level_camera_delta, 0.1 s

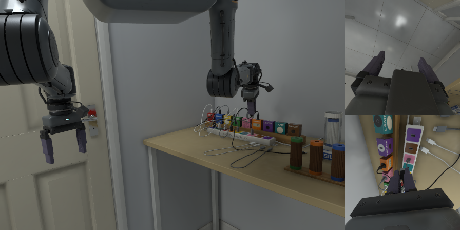R 378 223 1202, 13 95 29, -54 31 -78, 15. L -331 232 717, 0 100 0, 61 0 80, 94. Base. Camera 375, -1 18 98, 100 6 0

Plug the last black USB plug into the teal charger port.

R495509515507509527485 L500500500500500500500 B500500500
